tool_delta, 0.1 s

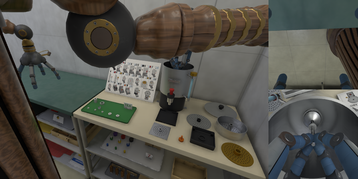R 281 262 808, -1 100 4, -12 -5 99, 4, tips 0 -11 179, 11 0 179, 0 12 179, -12 0 178. L -612 359 804, 0 100 1, 94 0 34, 195, tips 0 110 179, 110 0 179, 0 -110 179, -110 0 179. Base. Camera 548, 1 46 89, 100 -2 0

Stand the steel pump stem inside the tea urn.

R499505501503502500496t500518489i473499482m502473482r525500483 L501500501 B500500500
